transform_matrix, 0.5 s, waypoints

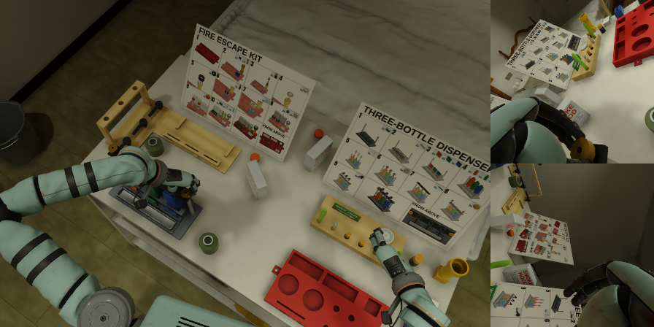R 566 -192 254, 66 13 -74, 30 86 41, 40, tips 13 13 105, 20 65 106, 5 65 105. L 441 304 188, 2 -2 -100, -71 71 -3, 18, tips 13 -22 104, 20 -53 106, 5 -53 105. Base. Camera 168 -58 1192, 38 24 -89, 54 -84 0
right matrix: -0.689 0.302 0.659 0.566 0.497 0.858 0.127 -0.192 -0.527 0.415 -0.742 0.254; gripper: 0.040; thumb: 0.013 0.013 0.105; index: 0.020 0.065 0.106; middle: 0.005 0.065 0.105
left matrix: -0.706 -0.708 0.016 0.441 -0.709 0.705 -0.022 0.304 0.004 -0.027 -1.000 0.188; gripper: 0.018; thumb: 0.013 -0.022 0.104; index: 0.020 -0.053 0.106; middle: 0.005 -0.053 0.105
base: 0.000 0.000 0.000

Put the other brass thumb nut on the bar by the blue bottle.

right matrix: -0.776 0.588 0.228 0.503 0.624 0.768 0.146 -0.243 -0.089 0.256 -0.963 0.256; index: 0.020 0.066 0.106
left matrix: -0.705 -0.709 0.017 0.441 -0.709 0.705 -0.023 0.305 0.004 -0.028 -1.000 0.187; gripper: 0.004; thumb: 0.017 -0.043 0.098; index: 0.018 -0.038 0.100; middle: 0.005 -0.048 0.103
